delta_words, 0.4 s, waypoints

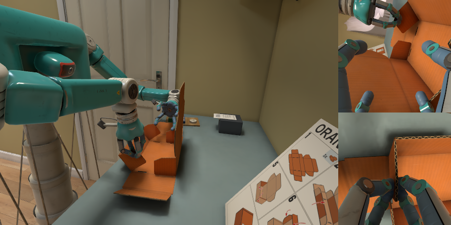R -103 297 490, 10 98 16, 80 -17 58, 0, tips 0 -7 121, 7 0 123, 0 7 123, -9 0 123. L -7 250 689, -22 23 -95, -81 50 30, 92, tips 0 53 123, 53 0 124, 0 -53 123, -53 0 123. Base. Camera 373, 1 30 95, 100 -2 0

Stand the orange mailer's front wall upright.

R right 33 down 24 near 5 tipaway 1 tipleft 4 close 1t500512492i476500483m500476481r522500485 L right 2 down 6 tipleft 1 close 1i500500500m500500500r482500495 B500500500
